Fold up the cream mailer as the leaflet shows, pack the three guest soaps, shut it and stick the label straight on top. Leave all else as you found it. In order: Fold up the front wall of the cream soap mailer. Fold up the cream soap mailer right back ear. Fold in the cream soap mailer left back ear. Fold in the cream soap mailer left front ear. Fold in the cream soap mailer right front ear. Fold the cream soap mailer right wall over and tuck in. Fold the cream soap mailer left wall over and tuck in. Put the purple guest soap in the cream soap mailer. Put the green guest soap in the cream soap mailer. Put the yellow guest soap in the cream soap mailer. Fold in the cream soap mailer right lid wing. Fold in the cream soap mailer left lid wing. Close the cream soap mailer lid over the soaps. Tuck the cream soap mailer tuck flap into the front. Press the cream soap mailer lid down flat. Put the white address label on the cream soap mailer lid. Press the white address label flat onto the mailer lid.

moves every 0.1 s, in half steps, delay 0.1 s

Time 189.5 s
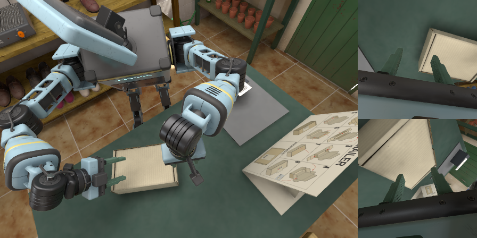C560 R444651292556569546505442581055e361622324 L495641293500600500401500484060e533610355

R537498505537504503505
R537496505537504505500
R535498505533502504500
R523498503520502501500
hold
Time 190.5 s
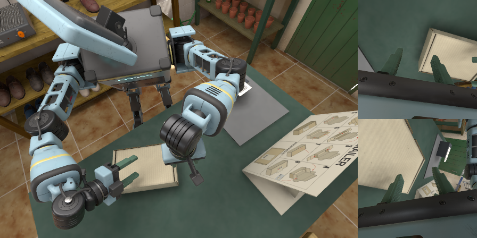C560 R453650293556554563509421560060e378628322 L495641293500600500401500484060e533610355

R502500502 B500506527
B499509538
B499512547
B499513556
B499515564
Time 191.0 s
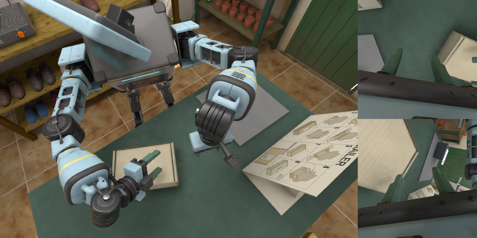C560 R479650300545554571499421561060e401627316 L521641306501600500405500469060e549610373

B498516570
B498517574
B498518577
B498518579
B498518579
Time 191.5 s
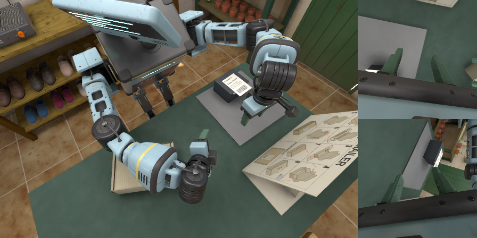C560 R520650319526554580484421559060e435627315 L558641335500600500416500446060e567610403

B498518576
B498517572
B499515567
B499514561
B499512553
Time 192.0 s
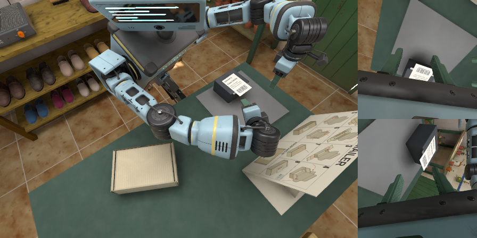C560 R556650350503554584469421553060e477627323 L589641376500600500433500425060e579610445

B499510543
B499508533
R500500498500500500500 B500505523
R500500498 B500502511
hold
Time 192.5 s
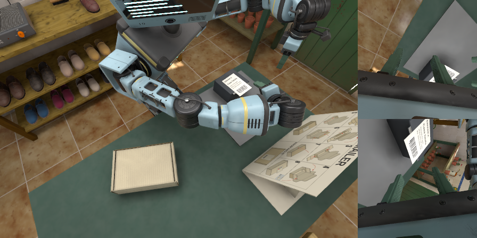C560 R571650369492555583462421548060e500627334 L600641399500600500444500417060e581610469

hold
hold
hold
hold
hold
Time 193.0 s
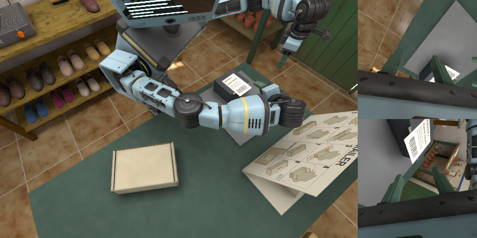C560 R571650368492555583462421548060e499627333 L600641398500600500444500417060e581610469

R498502500502500502491
R497514506511502509500
R493528511523502517487
R492534513527502520500
R492534515527502522491
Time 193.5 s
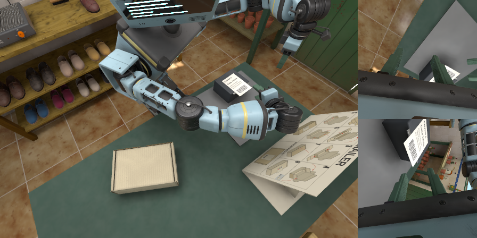C560 R569655370488542590471412537041e500635333 L600641398500600500444500417060e581610469

R492532513527502522500
R494530513527502520500
R497518506516502512500
R498508502
hold
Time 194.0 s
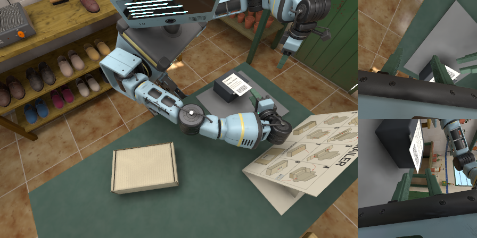C560 R568661373485523596485403521032e500644334 L600641398500600500444500417060e581610469

hold
R492502513500500500492
R482504527500500500483
R476506532
R478506527
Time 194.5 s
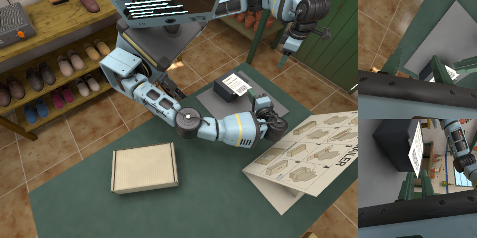C560 R565662378485523596485403521015e496645329 L600641398500600500444500417060e581610469

R486504518
hold
hold
R500498500500500500485
hold
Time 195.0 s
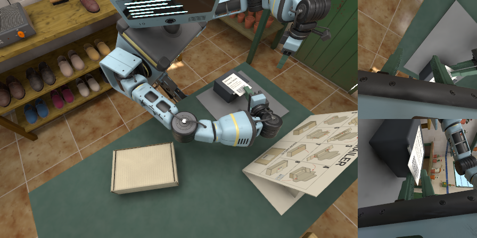C560 R563662380485523596485403521015e494645327 L600641398500600500444500417060e581610469

hold
hold
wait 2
R503496495
R505486491
R510470484497500496500
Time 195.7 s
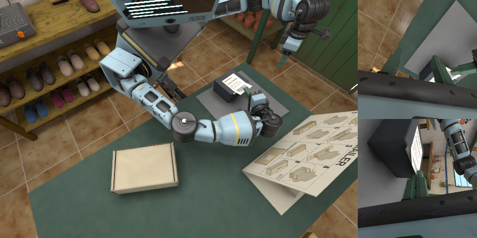C560 R563661380485523596485403521000e494645327 L600641398500600500444500417060e581610469

R514458482493500495500
R517440479491500493500
R519428475491500491500
R522430471493500495500
R520442471
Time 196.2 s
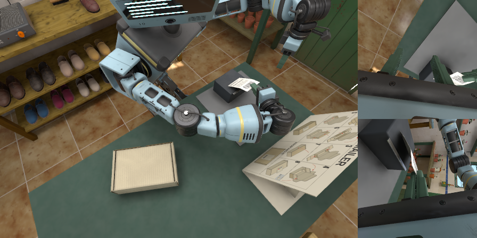C560 R567648374487529595480406526000e498636331 L600641398500600500444500417060e581610469

R512466484
hold
R500500500
hold
R502502500500502500500 L500500500500500500460
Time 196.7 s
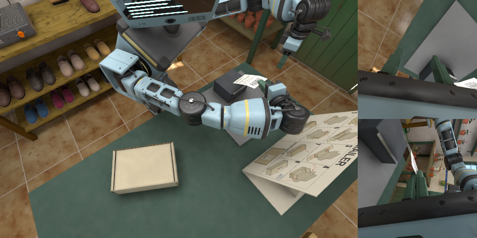C560 R570640370487530594480406528000e503631337 L600641398500600500444500417060e581610469

R504500501500514500500 L500500500500500500460
R506500503500526500500e444496435 L500500500500500500460
R506500501500534500500 L500500498500500500463
R506502503500538500500
R508502503500538500500
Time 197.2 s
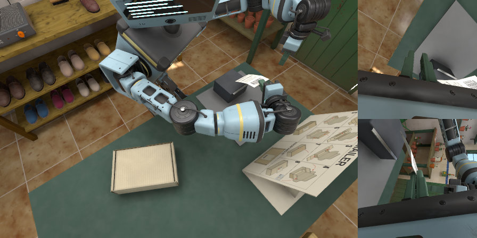C560 R571640371502531595485406531000e494631327 L600641398500600500444500417008e581610469

R508500501500538500500 L500500502
R508500501500538500500
R506502501500538500500
R508502501500538498500
R508500499500536498500
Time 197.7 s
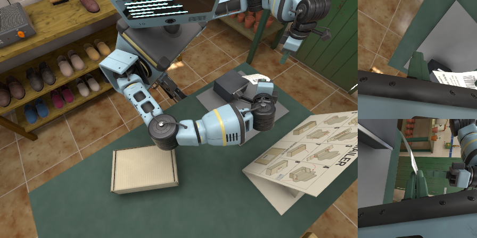C560 R573641372535531588497406534000e477630314 L600641398500600500444500417000e581610469

R508500499500536500500
R508502499500538500500e460466487
R506502499500538500500
R506500497500538500500
R508502497500536500500
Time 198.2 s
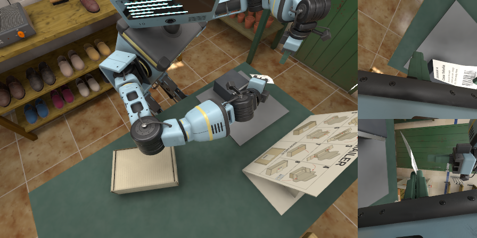C560 R575641371566531569509406533000e465621310 L600641398500600500444500417000e581610469

R508502497500536500500
R506502499500538500500
R504500499500538500500
R504500499500536500500
R504502497502536500500
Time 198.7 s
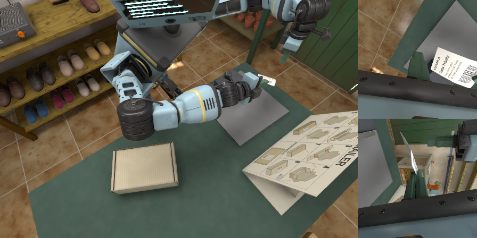C560 R576641371584531545519406529000e462602316 L600641398500600500444500417000e581610469

R503500495502534500500e511440549
R503500494500530500500e510476525
R501502494498530500500e512488516
R501502496500532500500e519488520
R502502498500536500500e524486525
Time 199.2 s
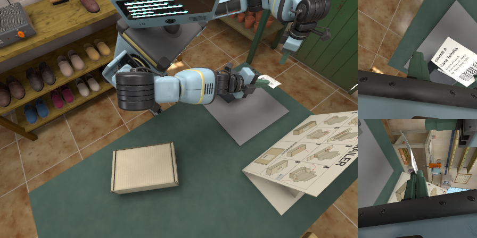C560 R577642369594530514527406521000e466588328 L600641398500600500444500417000e581610469

R502504498500536500500e528488528
R499504494502538500500e531488532
R499502494502538500500e534492530
R499500494500536500500e538502525 L500500498498500500500
R497502496500536500500e540508523 L501506490491496505500
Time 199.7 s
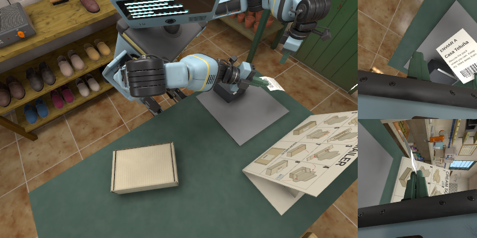C560 R576642367594530485532406511000e473586335 L600641398500600500444500417000e581610469

R497502494500538500500e544514524 L499512482483494510500
R497502494502538500500e546518524 L501514478480492513500
R497502494502538500500e545522522 L501514478479492511500
R495502495500538500500e546524524 L501512478479492511500
R494502497500538500500e546528524 L501512478480492513500
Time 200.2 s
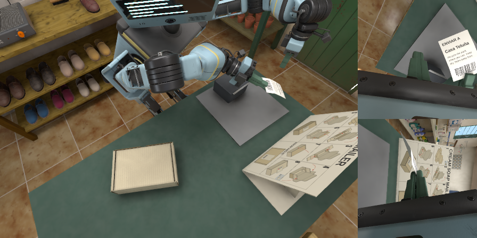C560 R575643366581531451534406498000e487591342 L600644393492598484450482415000e584616472

R494502497500536500500e545532522 L501512478480492513500
R493502495500536500500e544532524 L501512478479494511500
R493502495500538500500 L501510478479494511500
R494502499500534500500 L501510480481494511500
R496502501500520500500 L501506490
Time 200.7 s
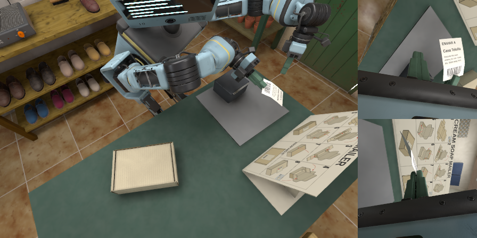C560 R573643365560531426532406487000e498598350 L600647387483592465459461418000e586622475

L500502498496498503500
hold
hold
B500500499
B500500494
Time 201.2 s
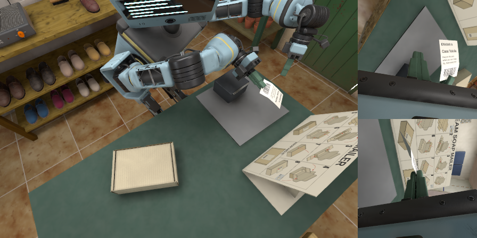C560 R573643365555531423531406485000e498598351 L600648386481590462461457419000e586623476

B500500486
B500500476
B500500466
B500500456
B500500448
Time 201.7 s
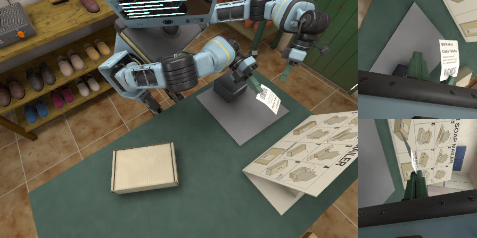C560 R567643357550531419530406483000e492598348 L596648376479590463455457422000e588623467

B500500442
B500500435
B500500430
B500500425
B500500422
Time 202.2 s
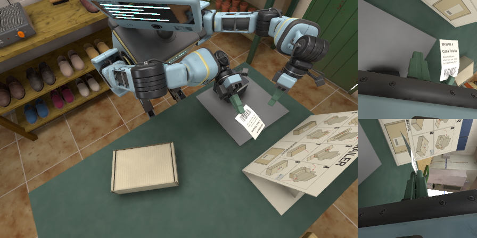C560 R543643334531531410525406477000e467598342 L575648346471590469438457434000e588623436

B500500420
B500500420
B500500420
B500500422
B500500424
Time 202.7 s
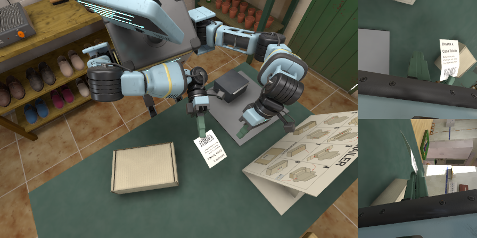C560 R504643313502531405517406470000e435598343 L539648314463591479421457455000e578623396

B500500429
B500500434
L500500500 B500500440
B500500447
B500500455
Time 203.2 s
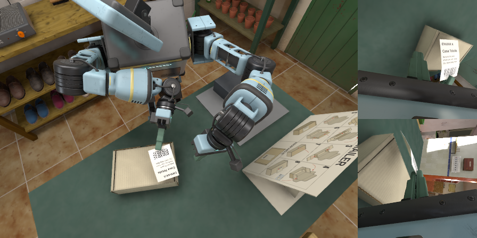C560 R464643304476531408508406467000e404598353 L498648296459591490412458479000e557623362

B500500465
B500500474
B500500483
hold
hold
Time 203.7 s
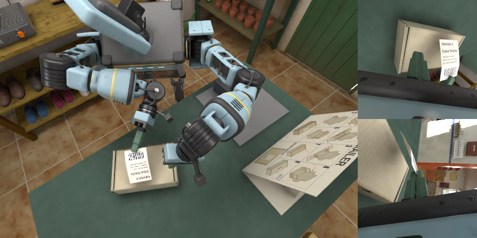C560 R448643304466531411504406466000e395598358 L481648292458591495410458488000e549623353

hold
hold
hold
R492520497
R487540496 L494502499
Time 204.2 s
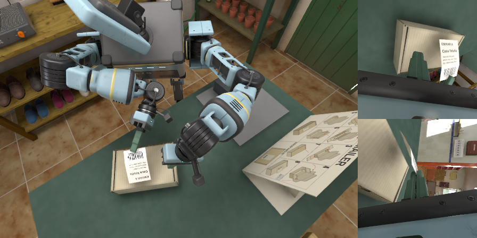C560 R449643304466531411505406466000e396598358 L481648292458590494410457488000e549623353

R490542499 L464508491
R495534507 L433514485
R496530513 L417516483
R496532515 L415516482
R498532514 L415516482
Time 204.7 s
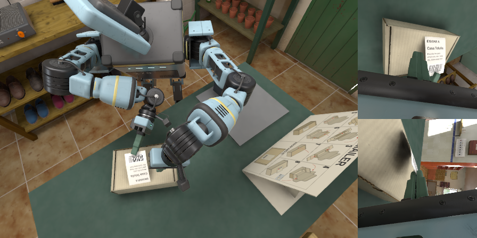C560 R447653305466531411505406466000e395603355 L470650290458591495410457488000e539623350

R499532510e512510496 L419520483
R499530508 L435538485
R499524506 L456554490
R501516504 L479556495
R502504500500500500513 L494542497
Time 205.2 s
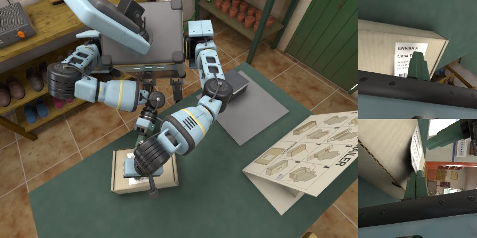C560 R446661307466530411505406466000e397606354 L451659285458591495410458488000e522626346

R502494500 L500524500
R502492498 L500518500
R499494496 L500518500502500498500
R498498498
R498498512
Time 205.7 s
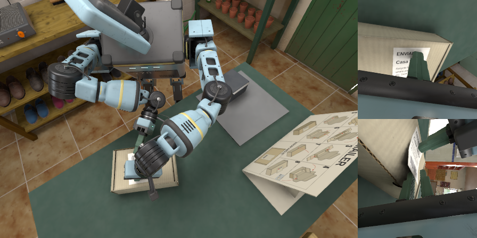C560 R446660307466530411505406466013e397606354 L450663285457590494411457489000e522629346

R495498525
R494496531
R494496529
R498498516
hold
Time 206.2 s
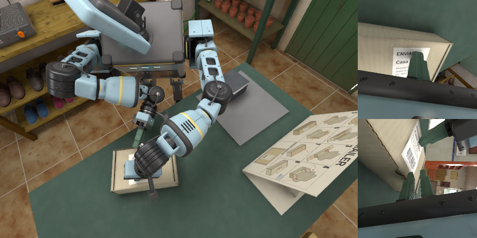C560 R445659314466530411505406466013e397605354 L450663285457590493410457489000e522629346

hold
hold
hold
R474492489500488500509 L501498504
R451482479500474500519e409466515 L502480514
R438476476500468500500 L495480539
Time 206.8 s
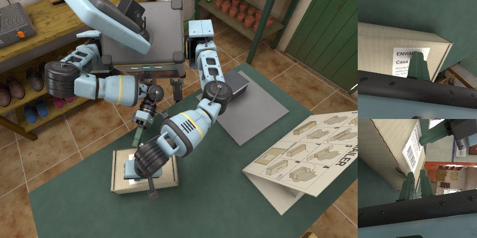C560 R442658313472530409507406467020e387602355 L450662286458591494410458488000e523628346

R443474480500466500514e374488526 L492494562
R443476480500466500500e358518526 L498520547e537504505
R440478476498468500509e351542531 L500532516
R440478476498468500500e354554542 L498524500
R440476478498468500510e363560558 L500512500
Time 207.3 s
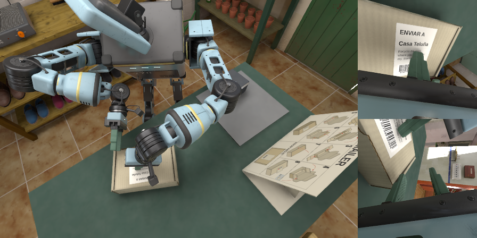C560 R428652308498531405516406469050e358604362 L449663295458590494410457488000e530628347

R440476478498468500500e375552572 L499496504
R443480480500470500500e393550575 L498478512
R464484491500480500500e438538549 L493478539
Re478518517 L494494559
R502500500 L498520543
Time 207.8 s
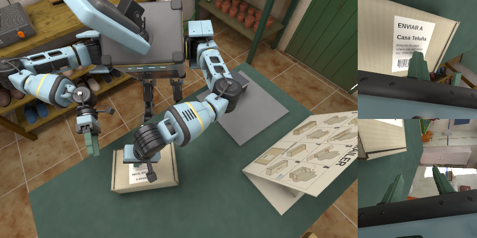C560 R413647303523531408523406474060e329617378 L448660299458591494410458488000e532626347

L500532514
L498526500
L500506500502500500510
L504468499502500500506
L518432499502500498515
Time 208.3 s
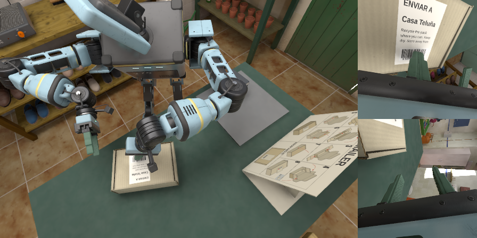C560 R413647303523531408523406475060e328618378 L448663305458590494410457488006e535628348

L551424503
L586446506500500500534
L604464506e577486530
L606470505500500500525
R500500500 L604470508
